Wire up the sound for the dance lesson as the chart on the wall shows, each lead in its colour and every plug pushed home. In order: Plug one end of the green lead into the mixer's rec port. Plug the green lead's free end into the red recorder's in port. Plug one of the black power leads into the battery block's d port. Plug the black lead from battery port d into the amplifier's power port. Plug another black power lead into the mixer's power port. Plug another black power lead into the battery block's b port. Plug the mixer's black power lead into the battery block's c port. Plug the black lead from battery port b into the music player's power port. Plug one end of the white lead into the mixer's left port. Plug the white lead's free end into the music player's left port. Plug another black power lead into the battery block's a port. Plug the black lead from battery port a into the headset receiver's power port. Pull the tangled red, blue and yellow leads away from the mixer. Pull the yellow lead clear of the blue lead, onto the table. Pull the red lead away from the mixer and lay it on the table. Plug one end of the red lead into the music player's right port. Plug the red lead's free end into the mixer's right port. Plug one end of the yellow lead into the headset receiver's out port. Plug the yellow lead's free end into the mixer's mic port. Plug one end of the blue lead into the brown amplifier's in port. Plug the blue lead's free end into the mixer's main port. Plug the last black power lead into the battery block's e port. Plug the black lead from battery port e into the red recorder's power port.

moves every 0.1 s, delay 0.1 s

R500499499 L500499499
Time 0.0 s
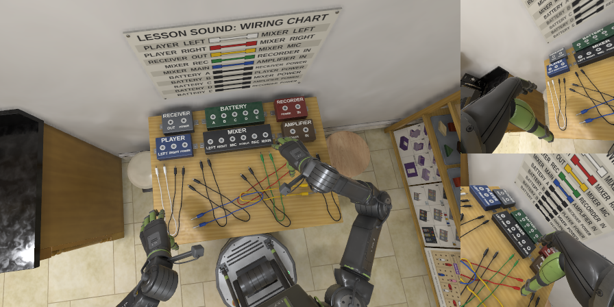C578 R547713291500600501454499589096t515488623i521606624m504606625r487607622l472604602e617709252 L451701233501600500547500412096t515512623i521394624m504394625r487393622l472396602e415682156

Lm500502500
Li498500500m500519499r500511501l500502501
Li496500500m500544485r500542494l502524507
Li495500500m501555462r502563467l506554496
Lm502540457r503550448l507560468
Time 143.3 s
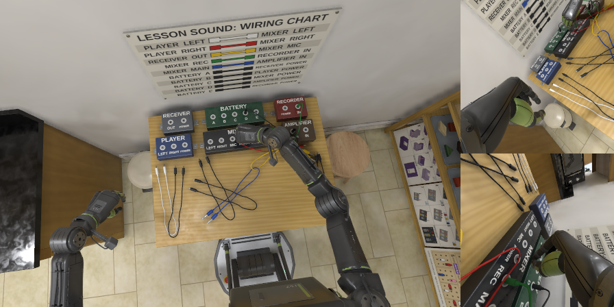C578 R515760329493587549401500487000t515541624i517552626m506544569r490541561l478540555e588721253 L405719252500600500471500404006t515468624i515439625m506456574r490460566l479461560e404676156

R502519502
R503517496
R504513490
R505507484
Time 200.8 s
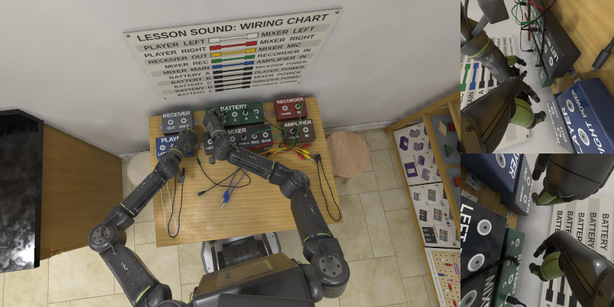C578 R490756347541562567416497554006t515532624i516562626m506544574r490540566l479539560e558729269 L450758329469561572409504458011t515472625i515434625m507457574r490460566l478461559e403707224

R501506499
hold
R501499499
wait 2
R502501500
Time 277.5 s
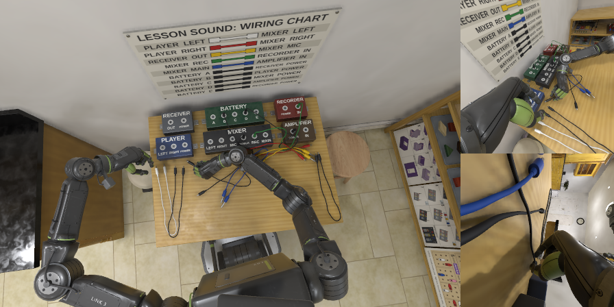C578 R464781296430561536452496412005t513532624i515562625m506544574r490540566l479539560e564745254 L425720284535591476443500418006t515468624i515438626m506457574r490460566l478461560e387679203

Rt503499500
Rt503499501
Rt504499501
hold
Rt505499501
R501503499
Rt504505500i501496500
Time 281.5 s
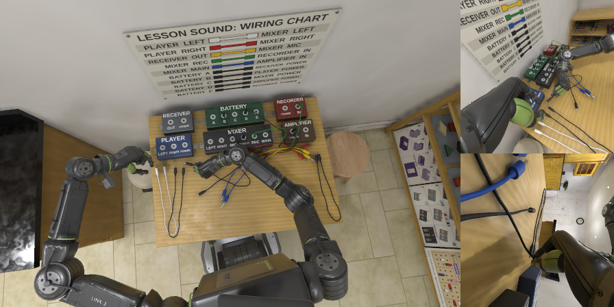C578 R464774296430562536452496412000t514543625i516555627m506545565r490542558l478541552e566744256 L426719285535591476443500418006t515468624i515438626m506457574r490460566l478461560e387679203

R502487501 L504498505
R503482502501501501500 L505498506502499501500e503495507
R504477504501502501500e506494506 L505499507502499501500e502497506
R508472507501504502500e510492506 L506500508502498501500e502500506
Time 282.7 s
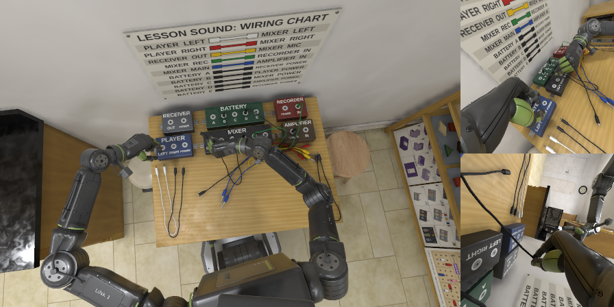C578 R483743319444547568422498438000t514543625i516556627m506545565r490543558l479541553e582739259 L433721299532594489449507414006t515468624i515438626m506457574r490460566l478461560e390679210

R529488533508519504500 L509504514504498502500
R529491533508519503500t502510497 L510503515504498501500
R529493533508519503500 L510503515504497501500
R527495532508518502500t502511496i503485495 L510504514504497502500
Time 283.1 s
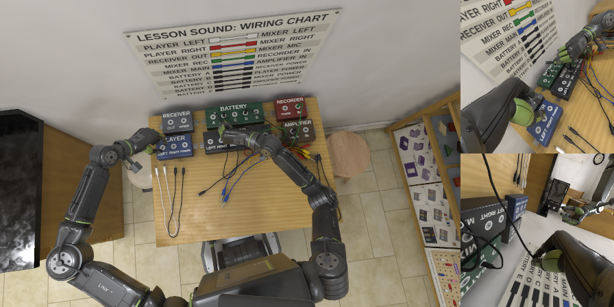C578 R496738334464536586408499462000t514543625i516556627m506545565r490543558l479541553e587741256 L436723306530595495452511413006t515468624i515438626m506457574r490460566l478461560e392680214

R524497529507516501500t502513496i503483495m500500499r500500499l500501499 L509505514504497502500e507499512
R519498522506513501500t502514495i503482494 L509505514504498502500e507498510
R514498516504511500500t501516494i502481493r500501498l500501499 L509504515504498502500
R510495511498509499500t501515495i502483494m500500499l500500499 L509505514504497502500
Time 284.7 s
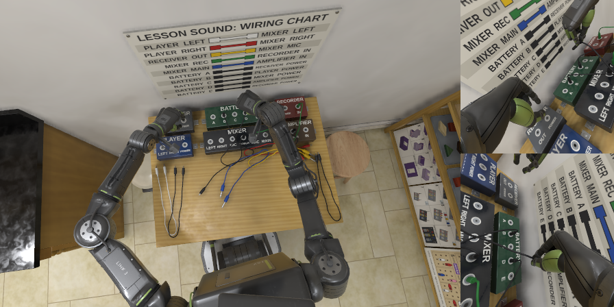C578 R518737349516595527416499554000t514543625i516555626m506545563r490543556l478542551e566730269 L450735334518596520463525411006t515468624i515438626m506457574r490460566l478461560e406682232

R494505499478520518500t501510497m500500501r499500501l500500501e498488508 L508507511503498502500
R491507501480520520500e497493505 L507507509503498502500
R491508503482520521500r500499501e500497502 L506505509503498502500
R490511505483520522500m500500501l501499501e498501499 L505505508503498501500
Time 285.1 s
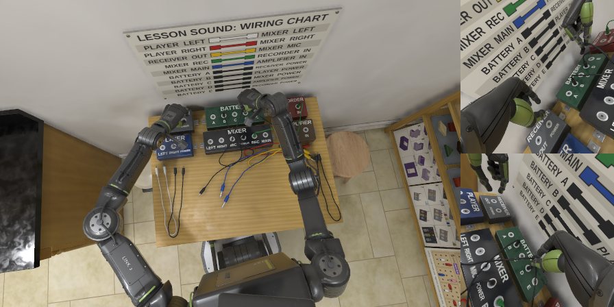C578 R514740348490599493436499577000t514542626i516554626m506545564r490543557l478542552e565725272 L453739339514596524465528411006t515468624i515438626m506457574r490460566l478461560e411682237

R490512508485519523500e498504498 L506506507502498501500
R491513509489517521500e500506496 L505506505502499501500
R493514509492515518500e498508495 L504505504502499501500
R495513507495511514500e496507495 L503504504
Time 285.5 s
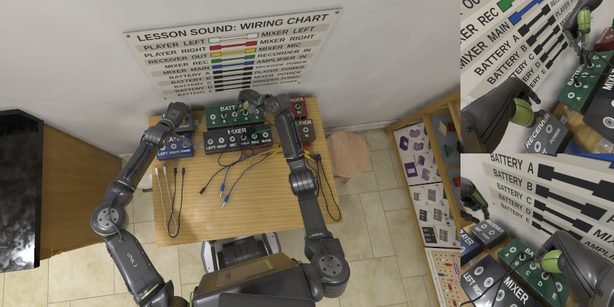C578 R509746351456588481460500592000t514542626i516554626m506545565r490542558l479541553e565727271 L455742343512595527466530411006t515468624i515438626m506457574r490460566l478461560e415684239

R496513505496508510500 L503505502501499501500
R498511503498505507500 L502506501
R499511501499503504500i502488496 L502505500
R500506500
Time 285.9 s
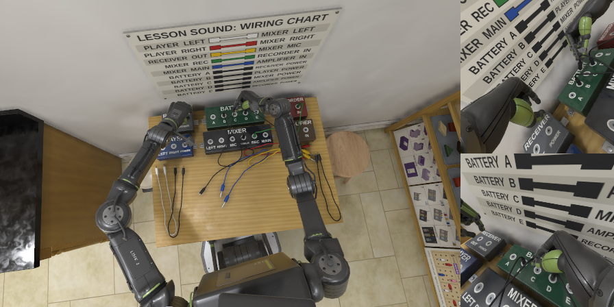C578 R507751354442579481469500595000t514542626i516554626m506545565r490542558l479541553e564730269 L455745345511595528467530411006t515468624i515438626m506457574r490460566l478461560e417685241

hold
R500498498
L500499498
hold
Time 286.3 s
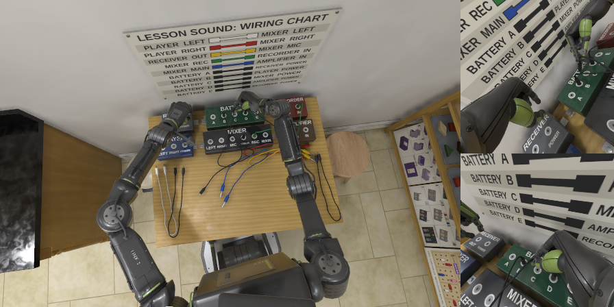C578 R507752354441579482470500595000t514542626i516554626m506545565r490542558l479541553e564731268 L456745345511595528467530411006t515468624i515438626m506457574r490460566l478461560e417685241

hold
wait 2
R500498498 L502498498
R499498498
L502498498
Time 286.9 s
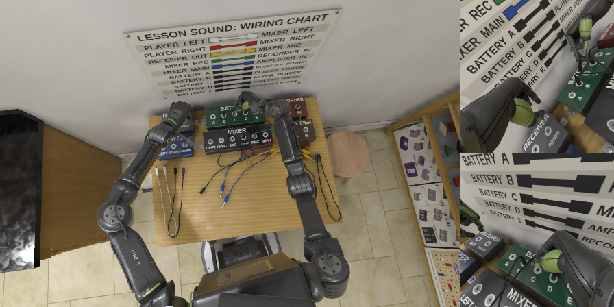C578 R506752354441579482470500595000t514542626i516554626m506545565r490542558l479541553e564731268 L456745345511595528467530411006t515468624i515438626m506457574r490460566l478461560e417686241

hold
hold
hold
R502499499495500498500
R503500499490500495500
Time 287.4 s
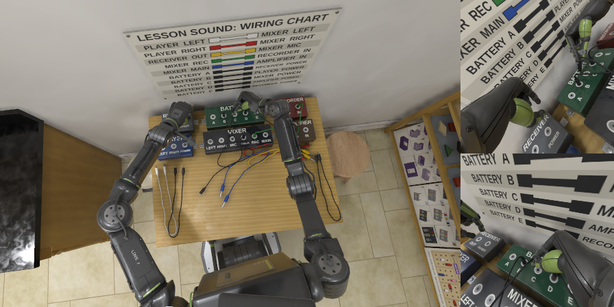C578 R506753354442579481470501595000t514542626i516554626m506545565r490542558l479541553e564731268 L456745345511595528467530411006t515468624i515438626m506457574r490460566l478461560e417685241

R502500500488500494500i502488496
R501500500489499494500
R501499499493500496500
Rt501513496i502487496
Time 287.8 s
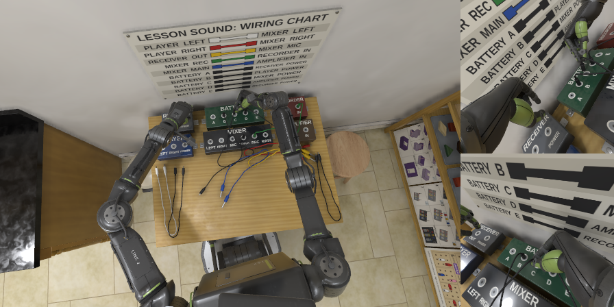C578 R507753354448579468471519594000t514542626i516554626m506545565r490542558l479541553e561722273 L456745345511595528467530411006t515468624i515438626m506457574r490460566l478461560e417685241

R501499498500500500500t501511496i502488496
hold
Ri502488496
hold
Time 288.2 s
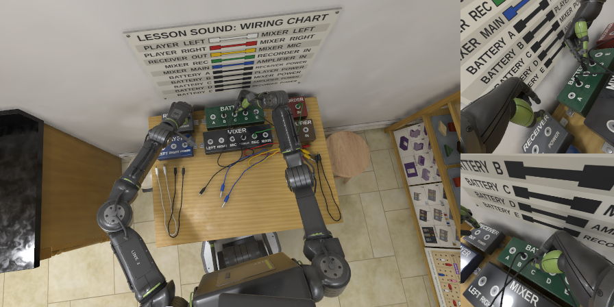C578 R508753354448579467471520594000t514542625i516554626m506545565r490542558l479541553e561721274 L456745345511595529467531411006t515468624i515438626m506457574r490460566l478461560e417685241

L502499497
L506499493500497500500
Rt501511497 L510499488500494500500e503480501
R501499498 L514499485500493500500e500488499
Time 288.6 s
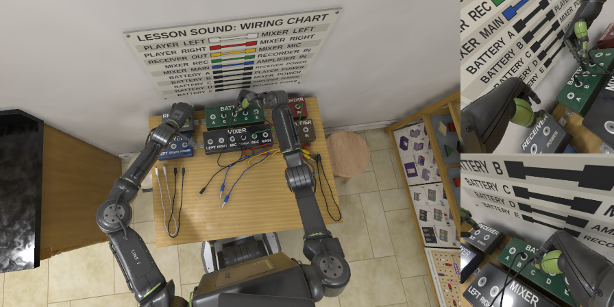C578 R507753354448579467471520594000t514542625i516554626m506545565r490542558l479541553e561721274 L457745344510595529469530410006t515468624i515438626m506457574r490460566l478461560e418683242

L516500483500492500500e494506496
L515499484500491500500e492515496
R500499498e497496502 L518500482500489500500e496517497
Re498496501 L525500475501485500500e501516500
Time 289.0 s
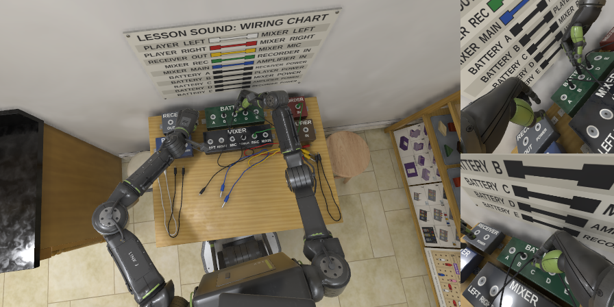C578 R508753354448579467471520594000t514542625i516555626m506545565r490542558l479541553e561721274 L464745338506595529481530407006t515468624i515438626m506457574r490460566l478461560e415683240

R500500498 L531500470501483500500
L530498472501484500500
R501499498 L526499476500486501500
R501499498 L519500482500489501500
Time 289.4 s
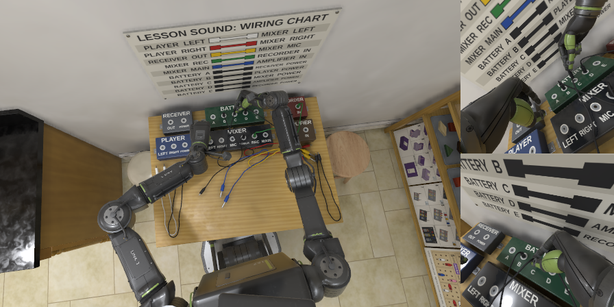C578 R508754354448579467471520594000t514542625i516555626m506545565r490542558l479541553e561721274 L476746326499595531504531405006t515468624i515438626m506457574r490460566l478461560e417689241

L513500487500492500500
R500499499 L507500493
hold
hold
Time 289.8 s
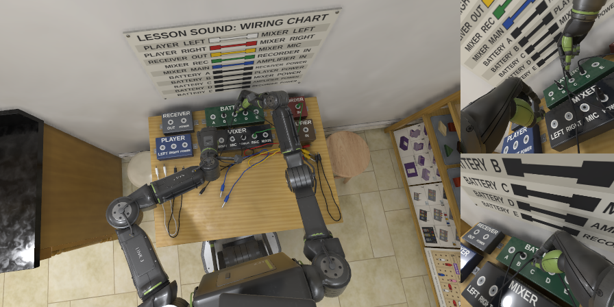C578 R508754354448579467471520594000t514542625i516555626m506545565r490542558l479541553e561721274 L480746322496595531513531406006t515468624i515438626m506457574r490460566l478461560e421691243

hold
hold
hold
L499499499
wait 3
R500500499
R500502499
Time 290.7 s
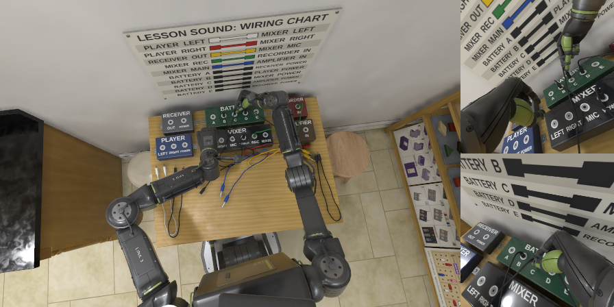C578 R508754354448579467471520594000t514542625i516555626m506545565r490542558l479541553e561721274 L480746322496595531512531406006t515468624i515438626m506457574r490460566l478461560e421691243

R500502499
R500502499
R500501498
R500502498 L500499499
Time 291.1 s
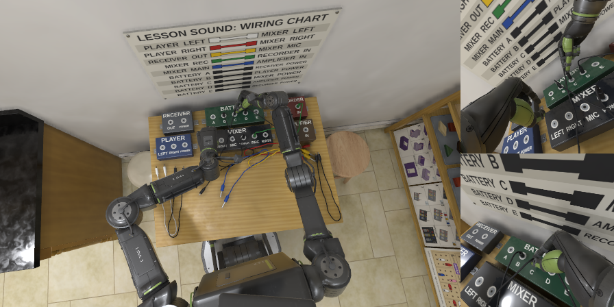C578 R508756354448579467471520594000t514542625i516555626m506545565r490542558l479541553e560721274 L480746322496595531512531406006t515468624i515438626m506457574r490460566l478461560e421691243

R500503498
R499502498501500500500
R500501498505500502500
R501501497510500505500t501511497i502487496
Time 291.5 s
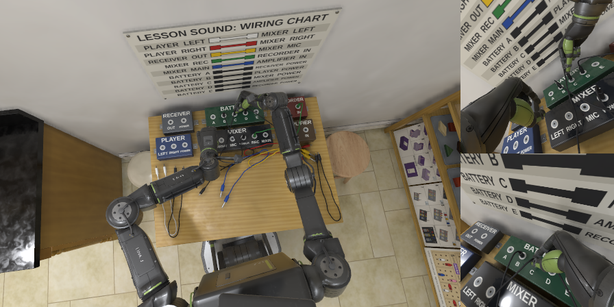C578 R508757355448579468471518594000t514542625i516555626m506545565r490542558l479541553e560721274 L480746322496595531512531406006t515468624i515438626m506457574r490460566l478461560e421691243

R501501497512501506500t502513496i503485495
R501501497511501505500t502514495i503484494m500500499r500501499l500501499
R501500498507500503500t502516495i503483494
Rt501517494i502481493m500500498
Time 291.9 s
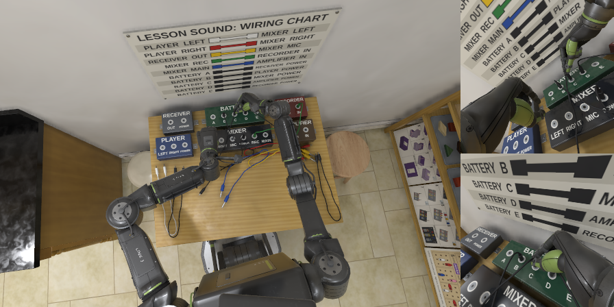C578 R508757354442579481471501596000t515543625i517555627m506545564r490543557l478541552e563730268 L480746322496595531512531406006t515468624i515438626m506457574r490460566l478461560e421691243

Rt501518493i502479492r500500499l500500499
R499500498t500514495i500484494
Rt499510497i499488496
R500502498t501512496i501487496m500500501
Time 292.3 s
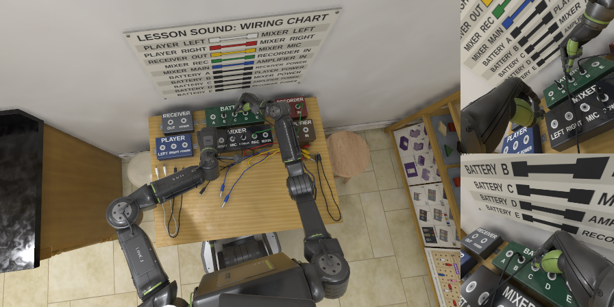C578 R508757354441579482470500595000t515542626i517553626m506545563r490543556l478542551e564731268 L480746322496595531512531406006t515468624i515438626m506457574r490460566l478461560e421691243

R500504499t501514495i502486495
R499506500t502516495i503484494
R499507500500500500500t502517494i503482493m500500499
R500508498t502518494i503481493
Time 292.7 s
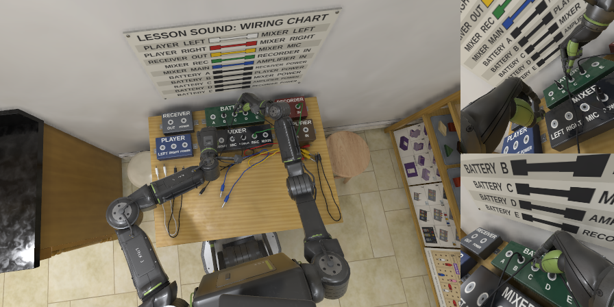C578 R508758355441579482470499596000t515543625i517554626m506545564r490543556l478542551e563731268 L480746322496595531512531406006t515468624i515438626m506457574r490460566l478461560e421691243

R500509497i503480492
hold
Rt501518493i502480492
hold
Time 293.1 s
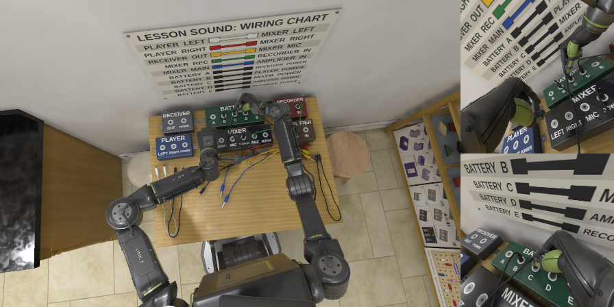C578 R507758355440578483471499596000t514543625i516555626m506545563r490543556l478542551e563731268 L480746322496595531512531406006t515468624i515438626m506457574r490460566l478461560e421691243

hold
hold
R501508497
R501509497
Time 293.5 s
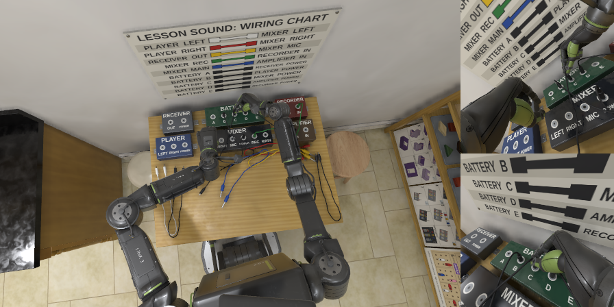C578 R508759355440578483471499596000t516543625i519554627m506545563r490543556l478542551e563731268 L480746322496595531512531406006t515468624i515438626m506457574r490460566l478461560e421691243

R501511497
R501512497
R501513497
R502515496t500517494
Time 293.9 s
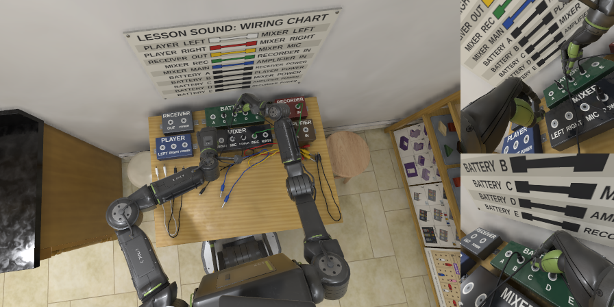C578 R507759355440578483471498596000t517543625i519554627m506545563r490543556l478542551e563731268 L480746322496595531513531406006t515468624i515438626m506457574r490460566l478461560e421691243

R502516496t499511496i499486495m500500501l500500501
R502517496t499510497i499487496m500500503r500499502l501499502
Rm500499504r500499503l501499503
hold
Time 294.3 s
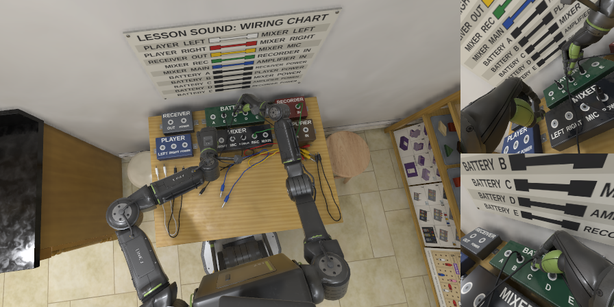C578 R508760355440578483471498596000t514541626i517552626m506545565r490542557l478541552e563731267 L480746322496595531512531406006t515468624i515438626m506457574r490460566l478461560e422691244

Rm500500502r500500503
Rt501513496i501489496l500500501
Rm500500501 L500499500
R501509496 L498494499499501500500
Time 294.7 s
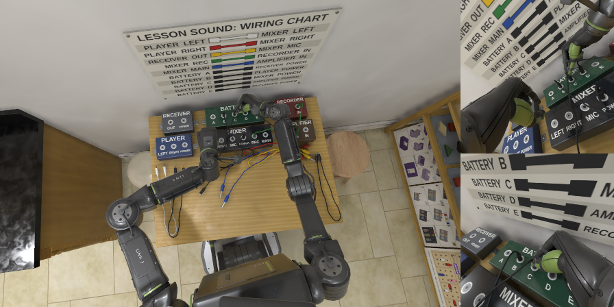C578 R508760355440578483471498596000t514541626i517552626m506544567r491542559l478540554e563731267 L480746322496595531512531406006t515468624i515438626m506457574r490460566l478461560e422691244

R501504496 L496489497499502499500e493490497
R501502496t502507498i501494498m500500502r499500502l500500501 L492487495499503498500e487488493
R501501497t501496499i499506500m500500505r499500503l500500502 L488486492499504498500
R501500497t501488499i498515501m500500506r500498506 L485486489498506497500
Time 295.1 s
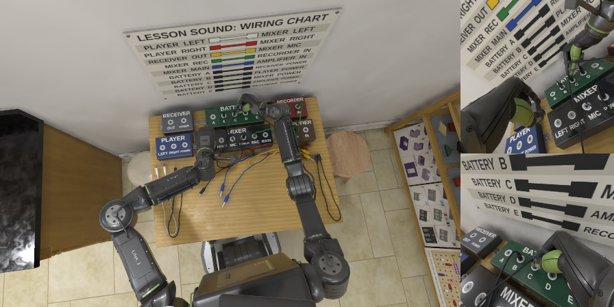C578 R508759355441579482471499596000t514540626i517552626m506544569r490542560l478540555e563732267 L478742321499596529510529405006t515468624i515438626m506457574r490460566l478461560e418688242

R501499497t501488498i498515499l500500502 L483487487497507496500
R503497498t501490499i498515498r500498505 L479485485497509495500
R506492500t500496500i499506499r500500504l500500502 L476486484496510495500
R509486502i500501500 L474487484495510495500
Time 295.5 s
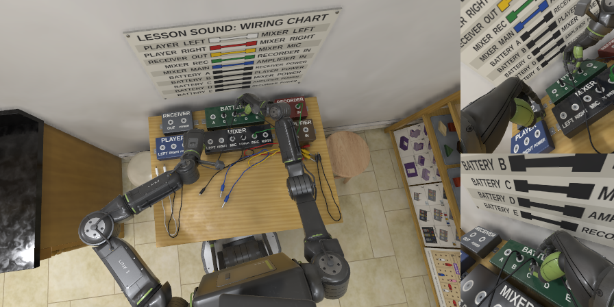C578 R509759355441579482471500596012t515528624i515567625m506544574r490539565l478540557e564731267 L470736315508596525500525403006t515468624i515438626m506457574r490460566l478461560e408684234

R512482502t500504500i500497500r500501501l501499502 L474488483495510494500e477485473
R515480499500499500500i500496500r500501499e510496504 L474488482495511494500
R520479495500498499500e513499503 L474488482495511495500
R531481491501496498500i500497500r500500499 L475490482494510495500
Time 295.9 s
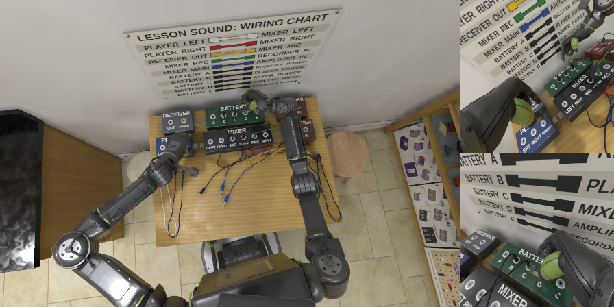C578 R514752355442579481470500595008t515531624i515565625m506544574r490540567l479540559e567729269 L459732308519597516486519403006t515468624i515438626m506457574r490460566l478461560e396678221

R543479489502494498500t501503499 L475487484495510495500
R554484485501493496500t500501500 L475491484494511496500
R561484483501492496500t501504499i501496499r500500499 L475490484494511496500
R564485483501491496500t501508498i502491498m500500497r500500497l500500498 L476491483494511496500
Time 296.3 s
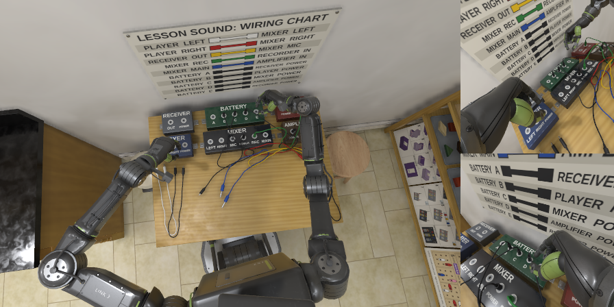C578 R534744350448582479462500592005t515533624i515562625m506544574r490540566l479539559e578730268 L448727300528596505473513405006t515468624i515438626m506457574r490460566l478461560e390676210

R565487482502491496500t500501500i500499500m500499500r499500500l500499500 L476491482493512496500
R565488482502491496500t500504499i500497499m500500499r500500499l500500499 L476491483493512496500
R565489482502491496500t499494502i499505502m500500502r500500502l500500501 L476491484494511496500
R565490482502491496500 L478493485494510497500
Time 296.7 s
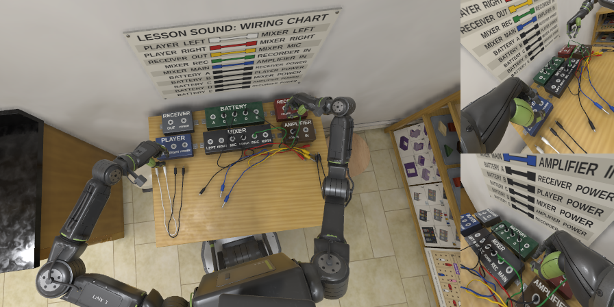C578 R563739342456586475450499587000t516537623i516557624m507544573r490540565l479539559e594727265 L437723293533594491458507410006t515468624i515438626m506457574r490460566l478461560e387680204

R564491481502491496500i499504501 L480493486495509498500
R558491483502492496500t500498500 L484494488495507498500
R551492485502493497500 L486495490496506498500e501498502
R539494488502494497500 L488496492497505499500e501496503
